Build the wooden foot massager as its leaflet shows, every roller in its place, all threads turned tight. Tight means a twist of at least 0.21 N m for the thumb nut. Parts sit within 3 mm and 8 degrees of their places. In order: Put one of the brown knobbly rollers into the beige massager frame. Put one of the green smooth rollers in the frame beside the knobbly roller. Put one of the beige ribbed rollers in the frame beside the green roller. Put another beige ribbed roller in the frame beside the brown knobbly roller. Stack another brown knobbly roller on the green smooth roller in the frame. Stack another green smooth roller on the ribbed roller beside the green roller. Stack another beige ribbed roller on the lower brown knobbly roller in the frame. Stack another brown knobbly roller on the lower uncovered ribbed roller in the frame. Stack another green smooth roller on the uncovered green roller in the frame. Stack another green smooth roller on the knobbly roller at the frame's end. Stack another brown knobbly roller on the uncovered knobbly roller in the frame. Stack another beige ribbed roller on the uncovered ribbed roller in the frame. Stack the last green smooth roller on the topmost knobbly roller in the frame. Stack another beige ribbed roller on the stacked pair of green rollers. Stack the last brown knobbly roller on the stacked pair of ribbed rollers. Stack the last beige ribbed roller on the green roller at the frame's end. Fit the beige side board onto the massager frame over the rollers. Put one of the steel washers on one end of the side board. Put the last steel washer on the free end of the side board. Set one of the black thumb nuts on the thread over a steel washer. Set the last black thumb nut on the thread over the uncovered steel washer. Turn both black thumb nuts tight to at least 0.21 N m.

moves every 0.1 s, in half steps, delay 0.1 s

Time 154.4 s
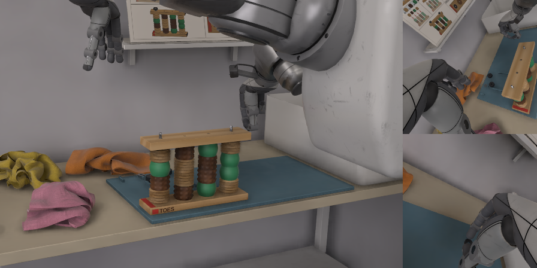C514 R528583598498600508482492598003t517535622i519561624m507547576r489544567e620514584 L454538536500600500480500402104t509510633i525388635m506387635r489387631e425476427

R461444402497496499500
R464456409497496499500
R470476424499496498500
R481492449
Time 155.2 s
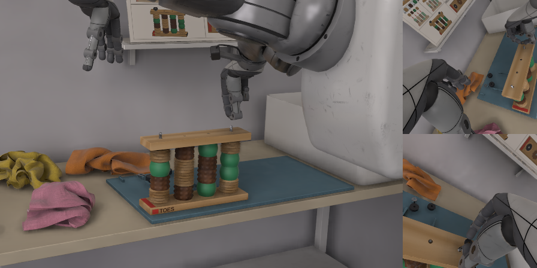C514 R517571572498600508478492597003t517535622i519561624m507547576r489544567e603511583 L454538536500600500480500402104t509510633i525388635m506387635r489387631e425476427

hold
R499510498
R497518497
R499520498e495510498
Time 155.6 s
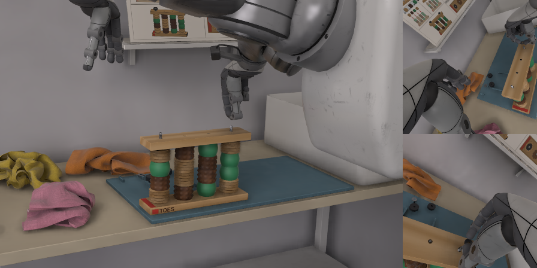C514 R517572572498600508478492597003t517535622i519561624m507547576r489544567e603512583 L454538536500600500480500402104t509510633i525388635m506387635r489387631e425476427

R502514499e497504499
R504512498
R504512498
R504508498
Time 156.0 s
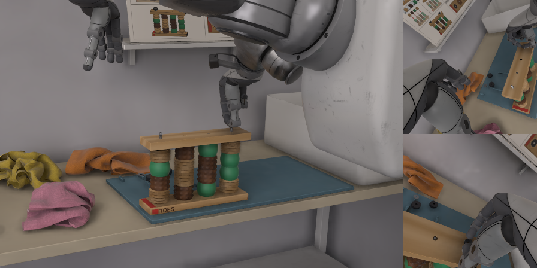C514 R516576572498600508478492597003t517535622i519561624m507547576r489544567e602514583 L454538536500600500480500402104t509510633i525388635m506387635r489387631e425476427

R502502499
hold
hold
hold
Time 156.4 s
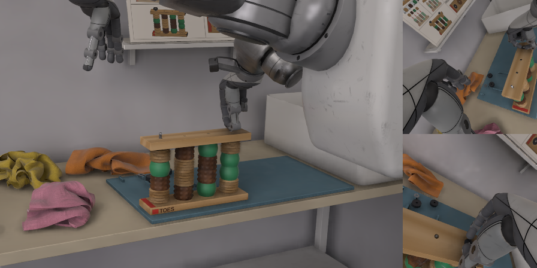C514 R516577572498600508478492597003t517535622i519561624m507547576r489544567e602515583 L454538536500600500480500402104t509510633i525388635m506387635r489387631e425476427

Li499500500m500507500r500502500
Li496500500m499528494r499521500
Li493500500m499553474r499555485
Li493500500m500553451r500562458
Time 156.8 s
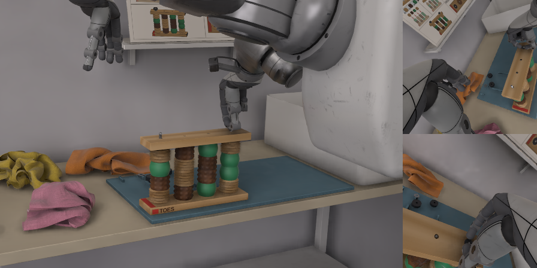C514 R516577572498600508478492597003t517535622i519561624m507547576r489544567e602515583 L454538536500600500480500402100t509510633i523387635m506400634r488394632e425476427

Lr501541445
Lr502513459
Lm501502492
Lm501501494
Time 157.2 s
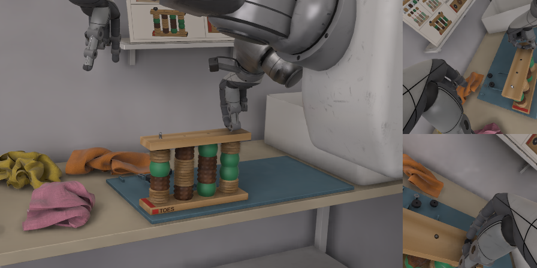C514 R516577572498600508478492597003t517535622i519561624m507547576r489544567e602514583 L454538536500600500480500402074t509510633i517388634m506452586r489457577e425476427

Lr500500498
Lm500500498
Rt500503500m500500499 L504500500t501497501i500506502
R504502498t500501500i500499500 L506514515500502500500t501493501i500510502
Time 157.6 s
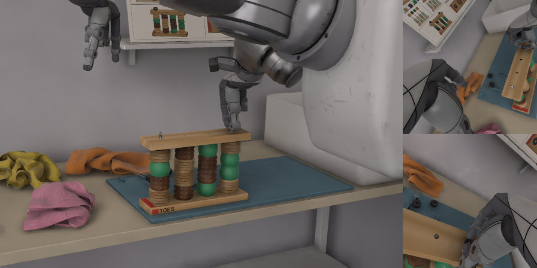C514 R516577572498600508478492597003t517535622i519561624m507547576r489544567e602514583 L454538536500600500480500402073t509510633i516388634m507453580r489456571e425476427

R502504499t500499500i500501500m500500501 L509532531500506500500t502490501i500512501
R502506499m500500501 L512546543502508499500t502490500i500511500
R505500502t500498500i500501500 L511550547503508501500t502491499i500509497
R521474513498500501500t499496500i499507500m500500502r500500502 L511552547503506501500t502491497i500509494
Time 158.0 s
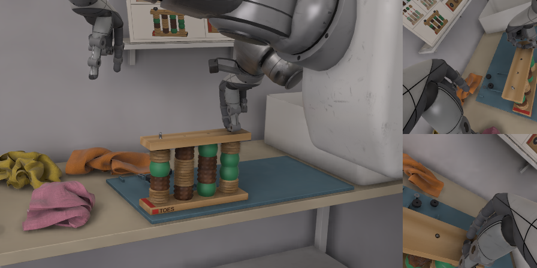C514 R516578572498600508478492597004t517534622i519562624m507547576r489544567e602515582 L455544542501600500476500403056t510499634i517402636m507453580r489456571e424479433

R541446526r500499503 L511550547503506501500t502491494i500509491
R561440542496498500500t500498500m500500502r500499503e575448514 L514552548504508500500t502490492i500509491
R575448553495498498500t500501500m500500502 L514552548504508500500t502491491i500509494
R580454560495500498500m500500502r500500501 L512554549502508499500t502490494i500509497e504534561
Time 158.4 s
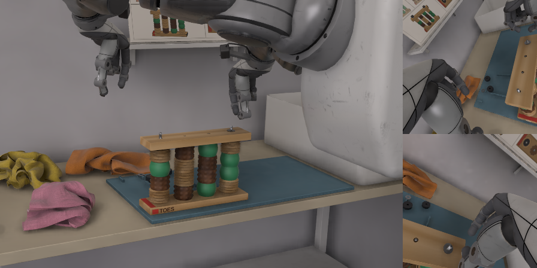C514 R523570577498600506477494597011t516531623i518568624m507547578r489543570e611509585 L457555552501600501471502404036t513486628i517415626m507453580r489456571e423486445

R579454558496500500500r500500501 L512552549502508499500t502491497i501510499e507530562
R581456557495500498500i500500499 L512554549503508501500t501493499i501507500
R578458556495500498500 L509554548503508501500i501505500
R569462549 L510552550504508500500t501496500i501504500
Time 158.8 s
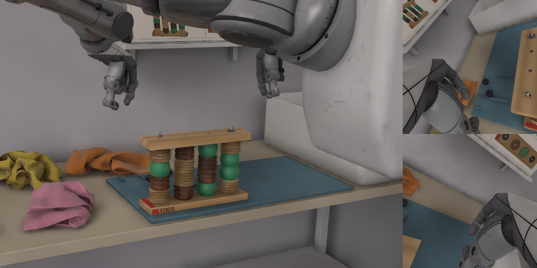C514 R539561589499600502477497597010t517532623i518569624m507547580r489543571e633500584 L459567563501600502466502406019t515475622i518427623m507453580r489456571e424493457

R556468539497500499500 L510554550504508498500i500503500
R533482521 L511554547502508499500t501496500
R512492508 L509554548503506501500t501496500
Re498492501 L509552548504506500500t500496499i501505498
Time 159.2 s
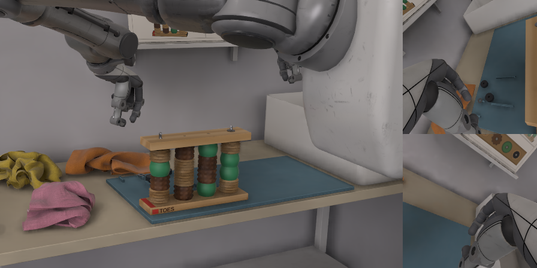C514 R551555598500600500477500597010t517532623i518569623m507547580r489543571e646495581 L461579573502600503460504409013t516471622i518430624m507453580r489456571e427501468

L508552549504508500500t500499500i500501500
L509552548502508499500t500499500i500501500
L512552549502508499500i499498501
L512552549503508501500
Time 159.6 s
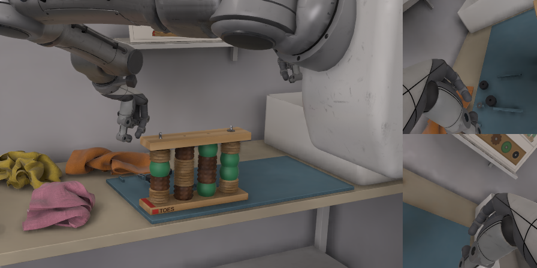C514 R551555598500600500477500597010t517532623i518569623m507547580r489543571e646494581 L463590584503600504455505411009t517468622i518432623m507453580r489456571e432510479

L509554546503508501500i500499500e543550556
L507550543503506501500
L507546538503506501500
L509544531
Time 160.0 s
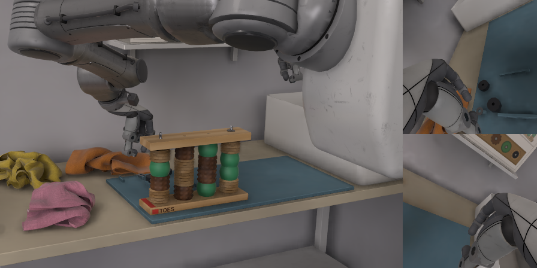C514 R551555598500600500477500597010t517532623i518569623m507547580r489543571e646494581 L465602595503600505450506414009t517468622i518431623m507453580r489456571e440519490

L506538524502504499500
L503524512
hold
hold
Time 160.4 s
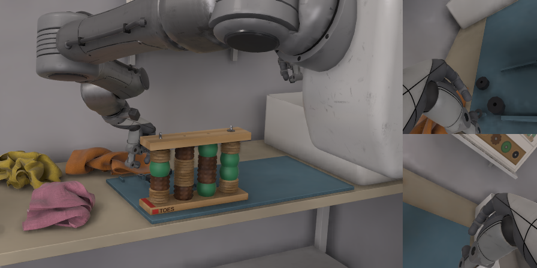C514 R551555598500600500477500597010t517532623i518569623m507547580r489543571e646494581 L466610600504600505447507415009t517468622i518431623m507453580r489456571e447528496

hold
hold
hold
hold
L502496495
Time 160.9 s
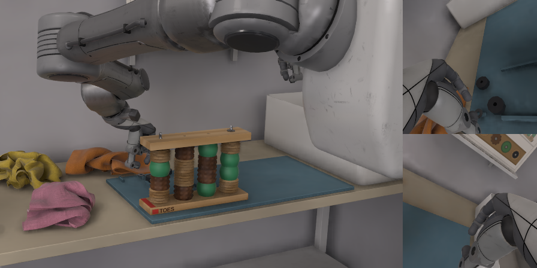C514 R551555598500600500477500597010t517532623i518569623m507547580r489543571e646494581 L466610600504600506447507415009t517468622i518431623m507453580r489456571e447528496

hold
L502496495
hold
hold
L500512496
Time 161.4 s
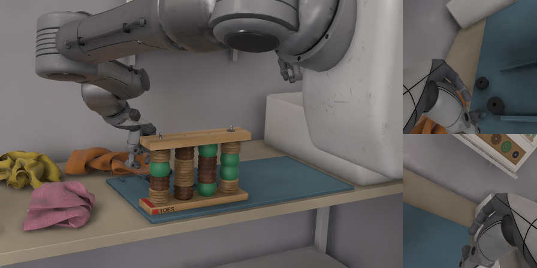C514 R551555598500600500477500597010t517532623i518569623m507547580r489543571e646494581 L466610600504600506447507415009t517468622i518431623m507453580r489456571e447528495

L500526496503500501500
L500528496
L501518497
hold
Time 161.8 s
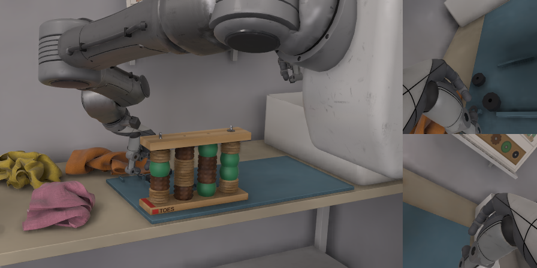C514 R551555598500600500477500597010t517532623i518569623m507547580r489543571e646494581 L466614600504600507447508415009t517468622i518431623m507453580r489456571e448531495

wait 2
L500498496
hold
L500498496
hold
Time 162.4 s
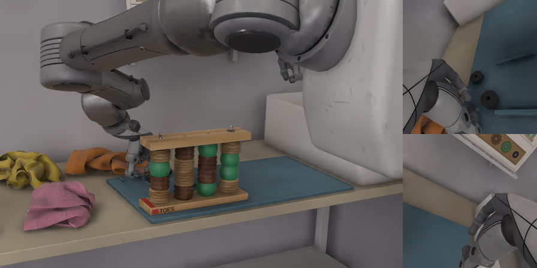C514 R551555598500600500477500597010t517532623i518569623m507547580r489543571e646494581 L466615600504600507447508415009t517468622i518431623m507453580r489456571e449532495

hold
Lt500497500i500503500
Lt500496500i500504500
Lt500496500i500504500
Lt501496500i501505500
Lt501496500i501505500
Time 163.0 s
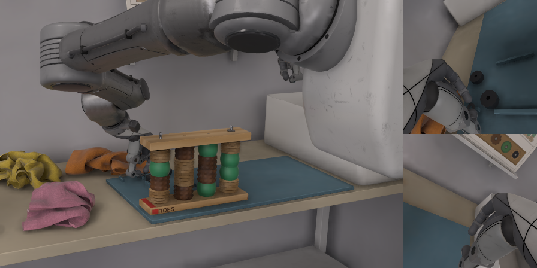C514 R551555598500600500477500597010t517532623i518569623m507547580r489543571e646494581 L466615600504600507447508415004t517464622i518435624m507453580r489456571e448532495

Lt501496500i501505500
Lt500496500i500505500
Lt501496500i500505500
Lt500501500i500505500
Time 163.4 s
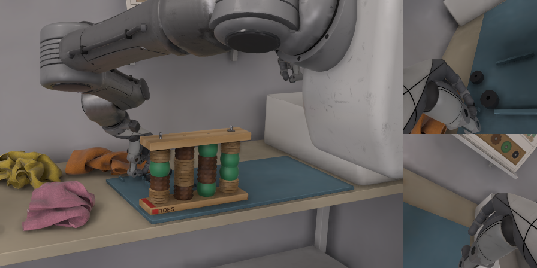C514 R551555598500600500477500597010t517532623i518569623m507547580r489543571e646494581 L466615600504600507447508415000t518459622i519441624m507453580r489456571e448532495

Lt500498500i500502499m500500499r500500499
L500494496m500500497r500500498
L500488496t500497500i500501499m500500497r500500497
L501480497m500500497r500500497
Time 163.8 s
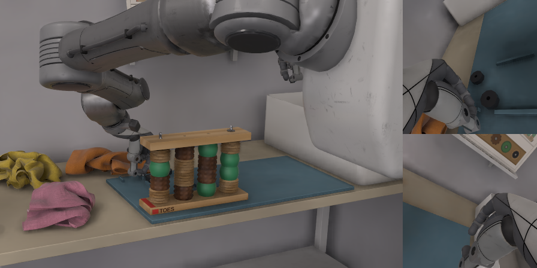C514 R551555598500600500477500597010t517532623i518569623m507547580r489543571e646494581 L466615599504600507447508415000t518458622i519443624m507453578r489456570e448531495

L501476497t500498499i500502499m500500498e500484506
L506464484m500500498
L513444460r500499499
L518428436i501503499
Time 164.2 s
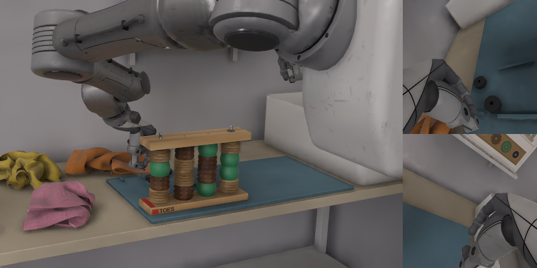C514 R551555598500600500477500597010t517532623i518569623m507547580r489543571e646494581 L467609598503600507447508415000t519457622i519443624m507453575r489456567e446527494

L523418421
L527420415
L527422415e458438435
L528420417
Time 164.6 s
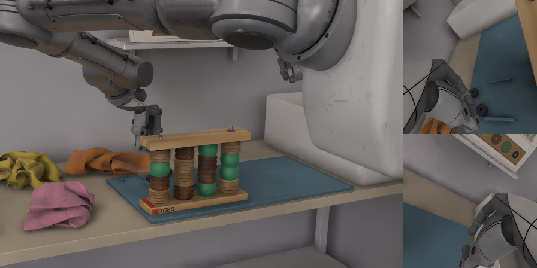C514 R551555598500600500477500597010t517532623i518569623m507547580r489543571e646494581 L471593582503600507447508415000t519456622i520443624m507453575r489455566e434512481

L530420416
L530424411
L528428408
L527444415
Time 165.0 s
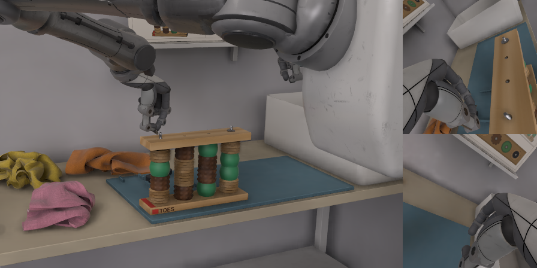C514 R551555598500600500477500597010t517532623i518569623m507547580r489543571e646494581 L477577565503600508448508415000t519456622i520444624m507453575r489455566e426502466

L523468427
L518488451
L510496476
hold
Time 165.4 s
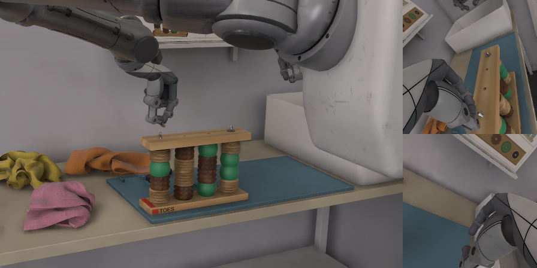C514 R551555598500600500477500597010t517532623i518569623m507547580r489543571e646494581 L481571552503600507447508415000t519456622i520444624m507453575r489455566e423499454

L502500499
hold
hold
hold
hold
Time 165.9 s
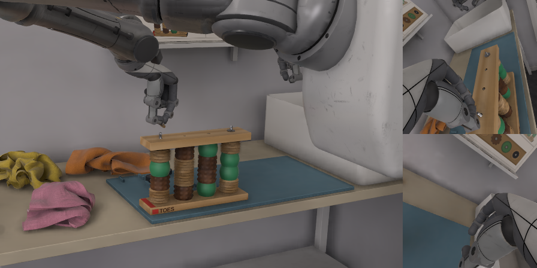C514 R551555598500600500477500597010t517532623i518569623m507547580r489543571e646494581 L481571552504600507447508415000t519456622i520444624m507453575r489455566e423498454

L503500501
hold
hold
L501498497
L503498497500498500500t500499500
